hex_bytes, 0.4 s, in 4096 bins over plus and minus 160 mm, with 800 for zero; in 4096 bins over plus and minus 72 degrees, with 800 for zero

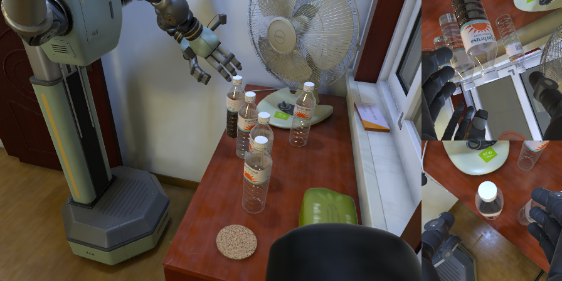R 43 370 912, 59 76 27, 44 -2 -90, 88, tips 0 -54 145, 23 52 147, 0 52 147, -23 52 147. L 18 418 1008, 70 58 -40, 68 -37 64, 88, tips 0 54 145, 23 -52 147, 0 -52 147, -23 -52 147. Camera 1438, 0 58 81, 100 0 0

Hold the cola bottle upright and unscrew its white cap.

8008008008008008004D38008008008008008008008008008008008008387278368567765CD4D3800800800800800800800800800800800800
